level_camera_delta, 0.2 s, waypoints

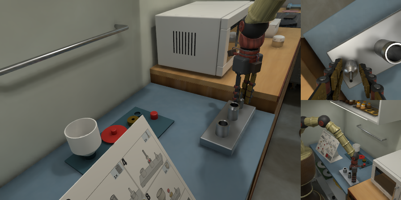R 320 447 683, 0 100 -1, -90 0 -43, 34. Base. Camera 524, -4 53 85, 100 8 0

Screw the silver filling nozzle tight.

R500499501500499500510 B500500500
